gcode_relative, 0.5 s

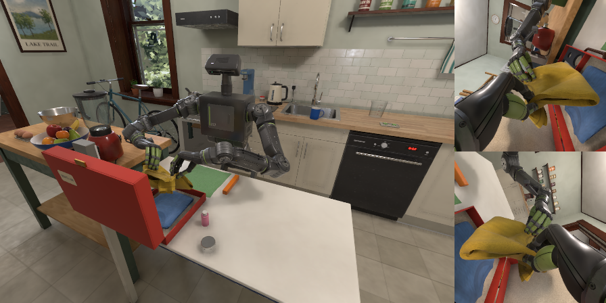R 540 -103 1015, 54 44 -72, -19 89 41, 1, tips 16 36 124, 22 53 126, 2 51 127, -12 48 122, -28 49 109. L 543 17 1014, 53 -44 -73, 18 89 -41, 1, tips 17 -37 124, 22 -54 126, 9 -53 126, -13 -48 122, -28 -49 109. Base. Camera 1090 490 1469, -81 -37 -45, -42 91 1

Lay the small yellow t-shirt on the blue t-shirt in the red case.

T1 G91 G1 X2.8 Y-16.4 Z-32.7 A0.1 B0.0 C0.0 S0.0
T2 G91 G1 X1.5 Y-16.1 Z-32.7 A0.0 B0.0 C0.0 S0.0
